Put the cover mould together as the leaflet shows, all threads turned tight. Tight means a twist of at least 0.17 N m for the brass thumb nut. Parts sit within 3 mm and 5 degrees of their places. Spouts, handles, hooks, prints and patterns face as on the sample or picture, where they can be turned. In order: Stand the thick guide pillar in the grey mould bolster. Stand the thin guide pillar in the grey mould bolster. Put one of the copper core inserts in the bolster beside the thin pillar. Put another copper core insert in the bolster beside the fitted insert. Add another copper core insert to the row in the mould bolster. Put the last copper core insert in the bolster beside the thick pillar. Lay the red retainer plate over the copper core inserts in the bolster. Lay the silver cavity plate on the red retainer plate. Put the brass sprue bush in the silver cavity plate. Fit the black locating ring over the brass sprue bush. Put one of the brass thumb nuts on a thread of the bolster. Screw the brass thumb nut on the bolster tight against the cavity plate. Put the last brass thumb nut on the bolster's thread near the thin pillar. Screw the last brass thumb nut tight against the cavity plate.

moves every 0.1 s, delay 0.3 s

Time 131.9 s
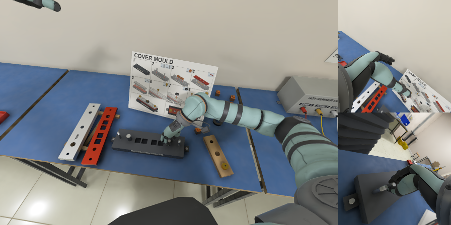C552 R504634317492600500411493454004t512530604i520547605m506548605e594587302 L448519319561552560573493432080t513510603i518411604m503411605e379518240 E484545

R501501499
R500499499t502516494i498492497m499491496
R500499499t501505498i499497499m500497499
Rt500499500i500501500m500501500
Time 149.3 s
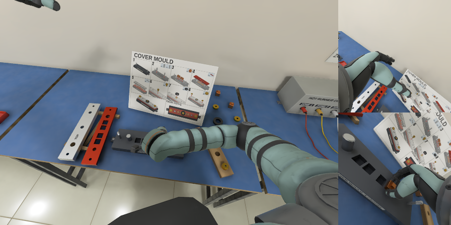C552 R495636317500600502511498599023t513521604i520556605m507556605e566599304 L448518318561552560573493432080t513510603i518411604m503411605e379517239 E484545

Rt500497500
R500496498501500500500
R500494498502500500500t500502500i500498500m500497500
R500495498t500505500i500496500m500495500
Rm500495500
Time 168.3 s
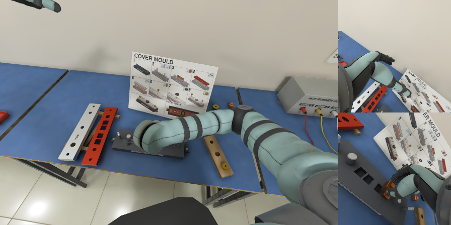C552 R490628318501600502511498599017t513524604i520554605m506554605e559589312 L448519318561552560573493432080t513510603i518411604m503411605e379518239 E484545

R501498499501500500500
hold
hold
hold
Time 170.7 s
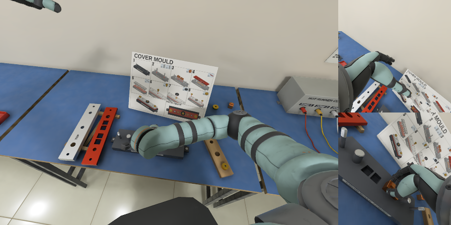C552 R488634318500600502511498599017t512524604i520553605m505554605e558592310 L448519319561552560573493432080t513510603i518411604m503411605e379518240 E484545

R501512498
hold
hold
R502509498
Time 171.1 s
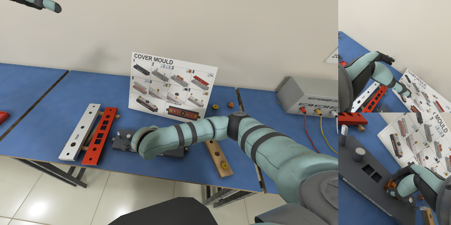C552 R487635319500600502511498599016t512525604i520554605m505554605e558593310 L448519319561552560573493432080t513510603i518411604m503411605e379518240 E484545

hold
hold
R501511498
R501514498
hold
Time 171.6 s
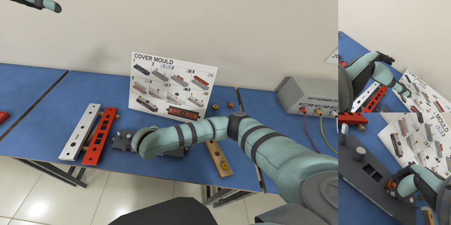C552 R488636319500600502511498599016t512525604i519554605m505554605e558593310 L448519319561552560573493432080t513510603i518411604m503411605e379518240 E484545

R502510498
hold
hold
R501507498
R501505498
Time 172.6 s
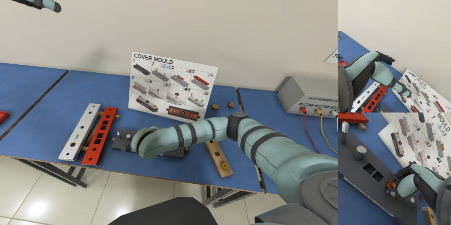C552 R487636318500600502511498599016t511525604i519554605m505554605e558593309 L448519319561552560573493432080t513510603i518411604m503411605e379518240 E484545

Rt500499500i499502500m500502500
Rt500499500i500502500m500502500
Rt500495500i500505500m500505500
Rt501495500
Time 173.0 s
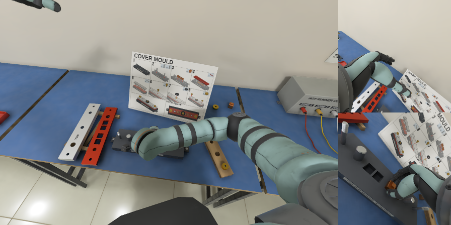C552 R488637318500600501512499599021t511522604i519556605m505556605e558593309 L448519319561552560573493432080t513510603i518411604m503411605e379518239 E484545

R501499499t501495500i501503500
Rt502496501
R501498499
R504494500
R509488502499499500500
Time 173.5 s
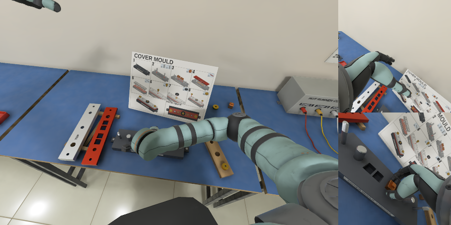C552 R488637318500600501512499599029t512518604i519560605m505560605e558593309 L448519319561552560573493432080t513510603i518411604m503411605e379518239 E484545

R517481504t500502500
R527476506498499500500t500499500i500503500m500503500
R536475508
R543477509498501500500
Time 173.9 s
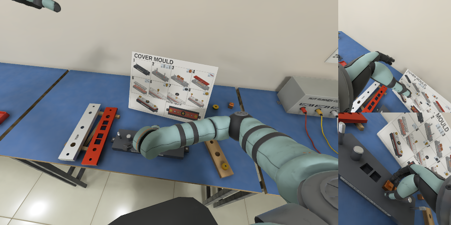C552 R489635318500600501511499599032t513516605i520561605m505561605e560592309 L448519319561552560573493432080t513510603i518411604m503411605e379518239 E484545

R547482510498503499500
R549486510499504499500
R550491512499505499500
R549494513499506499500
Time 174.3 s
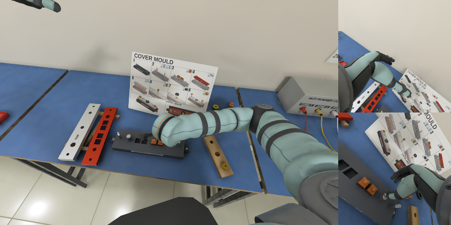C552 R504624322500600498510502599035t513515605i520563605m505563605e576585311 L448519318561552560573493432080t513510603i518411604m503411605e379518239 E484545

R549497515500506499500
R548499517501506499500
R547501519501507499500
R546502521501507499500
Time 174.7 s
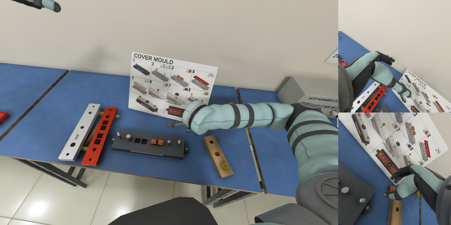C552 R526620328500600496518504598036t513515605i520564605m505564605e597576305 L448519319561552560573493432080t513510603i518411604m503411605e379518239 E484545

R545502523501506499500
R544503525501506499500
R542503527502506500500
R541503529502506500500
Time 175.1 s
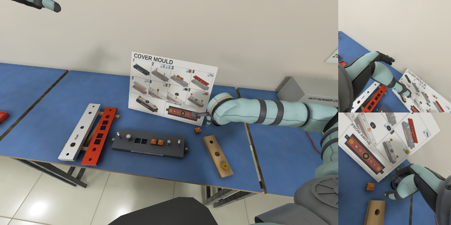C552 R547621337501600497527502596036t513515605i520564605m505564605e612568295 L448519319561552560573493432080t513510603i518411604m503411605e379518239 E484545

R538503532502505499500
R536503534502504499500
R534503536502504500500
R531503537503504500500
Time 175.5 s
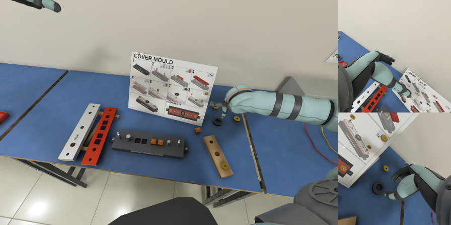C552 R564622348501600499535501594036t513515605i520564605m505564605e619561288 L448519319561552560573493432080t513510603i518411604m503411605e379518239 E484545

R526503535
R520504530502501500500
R512506521502501500500
R505506513
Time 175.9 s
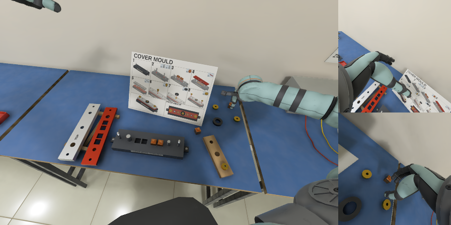C552 R582625367501600501542499591036t513515605i520564605m505564605e618562289 L448519319561552560573493432080t513510603i518411604m503411605e379518239 E484545

R501503505
hold
hold
hold
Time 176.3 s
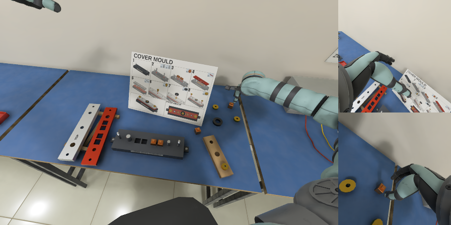C552 R588628377501600503543497590036t513515605i520564605m505564605e615566292 L448519319561552560573493432080t513510603i518411604m503411605e379518239 E484545

hold
hold
R499498499
R498498499
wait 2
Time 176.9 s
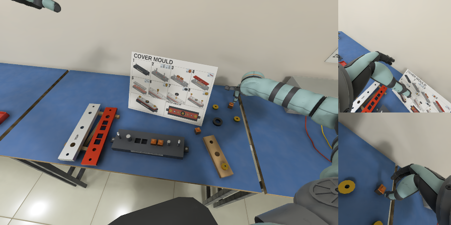C552 R588628378501600503543497590036t513515605i520564605m505564605e615566292 L448519319561552560573493432080t513510603i518411604m503411605e379518239 E484545

hold
R500504499
R500511499
R499516500
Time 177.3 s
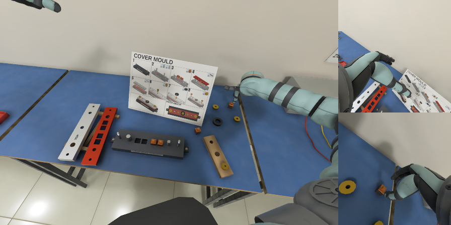C552 R588628378501600503543497590036t513515605i520564605m505564605e615566292 L448519319561552560573493432080t513510603i518411604m503411605e379518239 E484545

R499518500
R500516500
R500512499
R500506498
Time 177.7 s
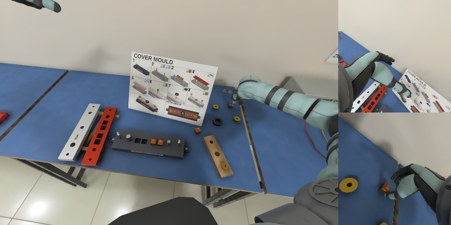C552 R588634378501600503543497590036t513515605i520564605m505564605e614569292 L448519319561552560573493432080t513510603i518411604m503411605e379518239 E484545

R500501498
hold
Rt500504500i500498500m500497500
Rt500506500i500495500m500495500
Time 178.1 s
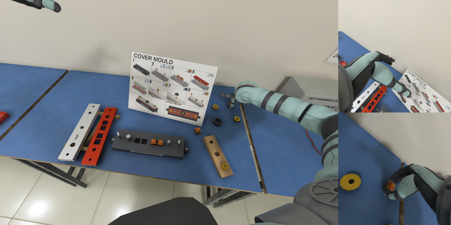C552 R588639378501600503543497590036t513515605i520564605m505564605e612573293 L448519319561552560573493432080t513510603i518411604m503411605e379518239 E484545

Rt500506500m500495500
Rt500505500i500495500m500495500
Rt500505500i500495500m500495500
Rt499505500i500495500m501495500
Rt499505500i500495500m501500500
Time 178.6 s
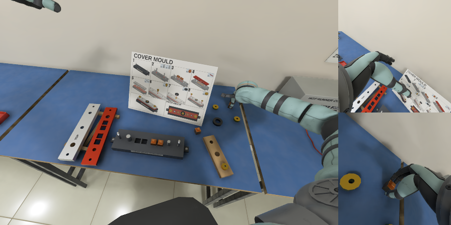C552 R588639378501600503543497590027t513520605i520560605m505560605e612573293 L448519319561552560573493432080t513510603i518411604m503411605e379518239 E484545

Rt500504499i500499500m500498499
Rt501511496i499496498m499494497
Rt503518493i499492497m499490496
R500497499t503518493
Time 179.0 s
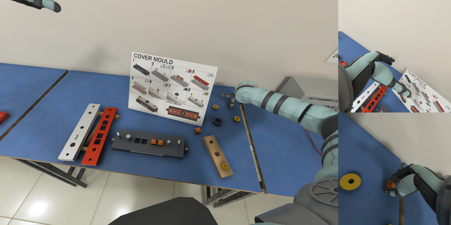C552 R588639378501600503543497590020t513523605i520556606m506556606e612573293 L448519319561552560573493432080t513510603i518411604m503411605e379518239 E484545

R500493499t502518494i499491498m500490497
R499488499
R499482499
R499479499
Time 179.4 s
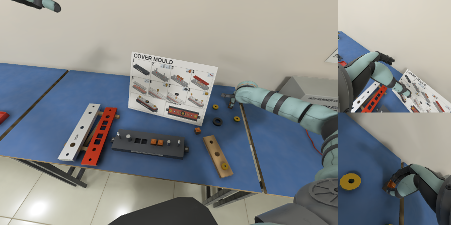C552 R588639378501600503543497590018t513525604i520555605m505555605e612573292 L448519319561552560573493432080t513510603i518411604m503411605e379518239 E484545

R500480499
R499484499
R499490499
hold
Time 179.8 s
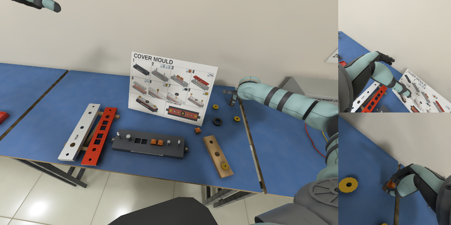C552 R588633378501600503543497590018t513525604i520555605m506555605e614570292 L448519319561552560573493432080t513510603i518411604m503411605e379518239 E484545

hold
hold
R497495493
R493492486
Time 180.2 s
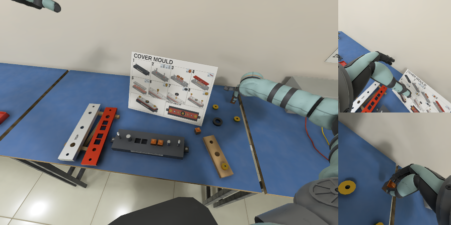C552 R588629378501600503543497590018t513525604i520555605m506555605e614568292 L448519319561552560573493432080t513510603i518411604m503411605e379518239 E484545

R488489477501500499500
R482488469501499499500
R475488464501498500500e508488492
R470489460500497500500e506490494
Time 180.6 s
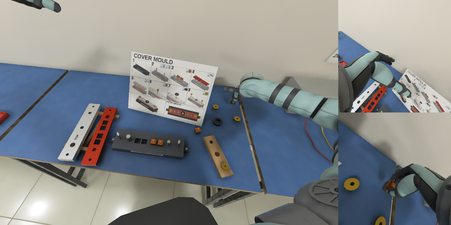C552 R586627374501600504543496590018t514525604i520555605m506555605e616566291 L448519319561552560573493432080t513510603i518411604m503411605e379518239 E484545

R466490460500497500500e502496498
R463492463501496500500e498502502
R459494467501495500500
R456494470500495500500
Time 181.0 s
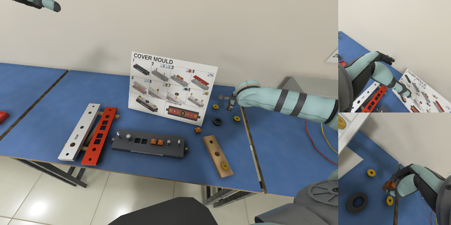C552 R575623358502600505539494592018t513525604i520555605m506555605e620561287 L448519319561552560573493432080t513510603i518411604m503411605e379517239 E484545

R454495473500494500500
R453497477501494501500
R451499482501494501500
R449500486501493501500
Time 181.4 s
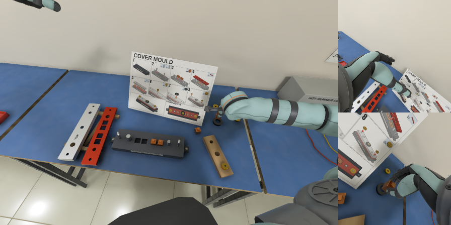C552 R557621344502600507533493594018t514525604i520555605m506555605e617565289 L448519319561552560573493432080t513510603i518411604m503411605e379518239 E484545

R449501490500493501500
R449502492500493501500e460522521
R449503495500493501500e458519519
R449503497500494502500e457518515
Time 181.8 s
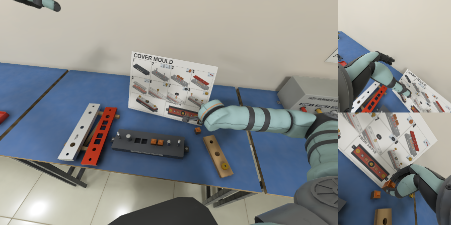C552 R534621337500600509523492597018t514525604i520555605m506555605e605578298 L448519319561552560573493432080t513510603i518411604m503411605e379517239 E484545

R449504496500494502500e456515513
R449505495500494501500e454512511
R450505493500496500500e453511507
R452505490500497500500e452510503
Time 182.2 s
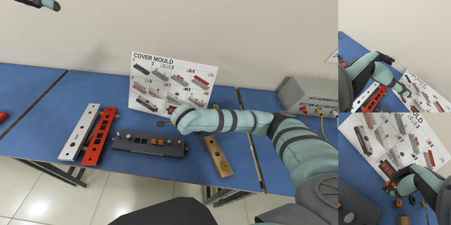C552 R514623335498600508515492599018t514525604i520555605m506555605e587587306 L448519318561552560573493432080t513510603i518411604m503411605e379517239 E484545

R456505483499499500500e455511499
R462505477498500499500e458512495
R472504476499501499500
R482504478499502499500
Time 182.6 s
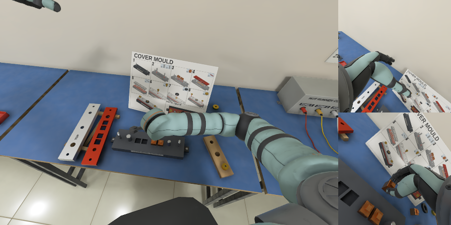C552 R489627331498600508508493599018t514525604i520555605m506555605e565592309 L448519318561552560573493432080t513510603i518411604m503411605e379517239 E484545

R491506482
R496506487500501500500
R499503493500501500500
hold
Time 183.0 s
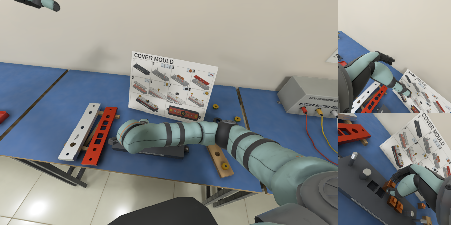C552 R478630321501600505510495599018t514525604i520555605m506555605e550598305 L448519318561552560573493432080t513510603i518411604m503411605e380517239 E484545

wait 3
R502498499
R503498500t502517495i498491497m499490496
R503498500
hold
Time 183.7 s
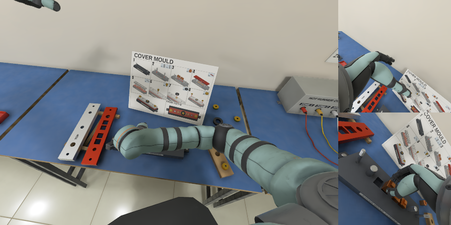C552 R477631319501600505511495599018t514525604i520555605m506555605e548600302 L448519318561552560573493432080t513510603i518411604m503411605e379517239 E484545

hold
R501499499499498500500
R501500499498496500500
R501501499
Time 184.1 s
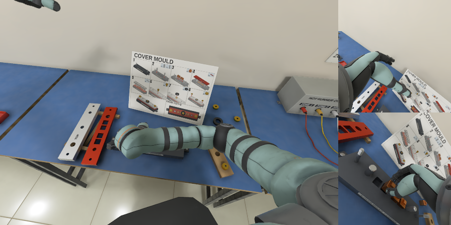C552 R478631319501600505511495599018t514524605i519555605m505554605e548600303 L448519318561552560573493432080t513510603i518411604m503411605e379517239 E484545

R501502499
R501503499
R501503499
hold
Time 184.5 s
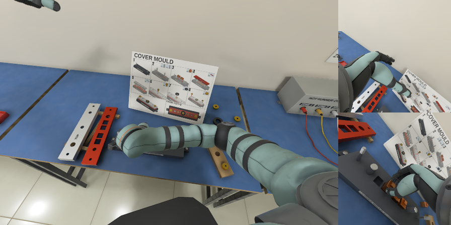C552 R478632319501600504507496600018t514524605i519555605m505554605e549599304 L448519318561552560573493432080t513510603i518411604m503411605e379517239 E484545

hold
Rt500518494m500492497
hold
R501502499t501522492i500490497m500491496
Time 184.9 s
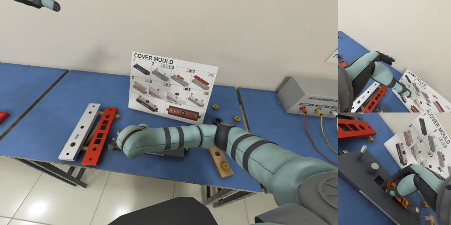C552 R478633319501600504507496600017t514524605i519555605m505554605e549599304 L448519319561552560573493432080t513510603i518411604m503411605e379517240 E484545

R501504499t502531486i499485494m500486493
R502506499t502532485i498484494m499485493
R502507499t502533484i498484494m499484493
R501509499
R501510499499500500500
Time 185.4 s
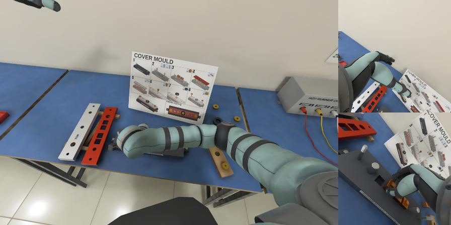C552 R477634319501600504507496600017t514525604i520554605m506554604e549599304 L448519319561552560573493432080t513510603i518411604m503411605e379518240 E484545

R502510499
hold
R501508498
hold
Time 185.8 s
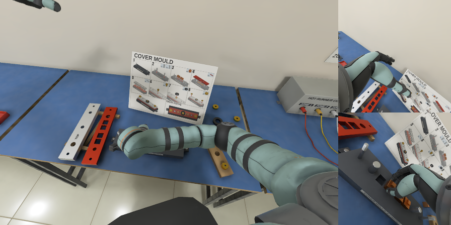C552 R477635320500600504507496600016t513525604i521554605m505554604e549600304 L448519319561552560573493432080t513510603i518411604m503411605e379518240 E484545

hold
R502509499
R503511500
Re502498502
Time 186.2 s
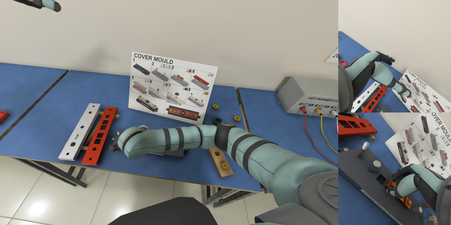C552 R477636319500600504507496600016t513525604i521554605m505554604e550600304 L448519319561552560573493432080t513510603i518411604m503411605e379518240 E484545

hold
hold
R502506499
R502504499t503531486i497486495m499486494
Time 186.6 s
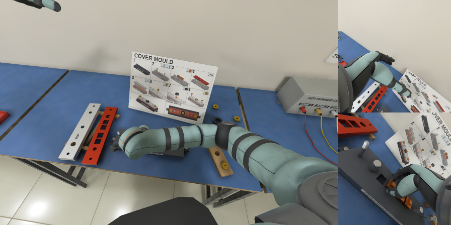C552 R478637320500600504507496600016t513525604i521554605m505554604e550599305 L448519319561552560573493432080t513510603i518411604m503411605e379518241 E484545

R501501499t503529487
R501499499t502523492i498490497m499490496
Rt500508498i500496499m500496499
Rt500499500i501500500m501500500
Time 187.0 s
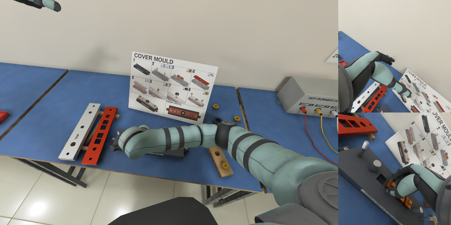C552 R478636319500600503507497600016t513525604i521554605m505554605e550599305 L448519319561552560573493432080t513510603i518411604m503411605e379518240 E484545

Ri501501500m500501500
Rt500499500i500502500m500502500
Rt500499500i500503500m500502500
R501499499t500498500i500503500m500503500
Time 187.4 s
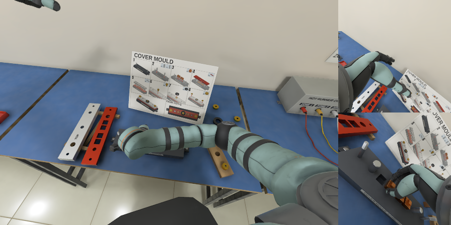C552 R478636319501600503507497600019t513523605i521555605m505554605e550599304 L448519318561552560573493432080t513510603i518411604m503411605e379517239 E484545

Rt500497500
Ri500499500m500501500
R501495499500501500500t500498500i500499500
R500492499501502500500t500498499
R500491499501503500500t500499500i499501500
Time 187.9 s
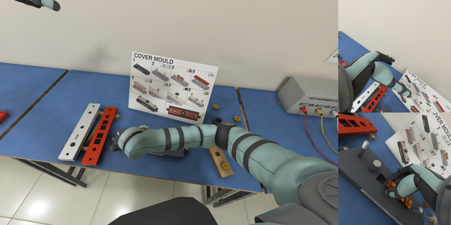C552 R478636319501600503507497600025t514521604i522558605m505558605e550599304 L448519318561552560573493432080t513510603i518411604m503411605e379517239 E484545

R501492499500503501500
R501494499t499501500m500501500
hold
hold
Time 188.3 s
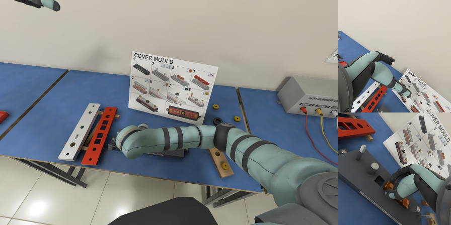C552 R478634319501600504511496599027t513519604i521558605m505558605e549600303 L448519318561552560573493432080t513510603i518411604m503411605e379517239 E484545

Rt500502500i499498500m500497500
Rt500504500i499496500m500495500
hold
Rt500503500i500496500m500495500
Rt500503500i500496500m500495500
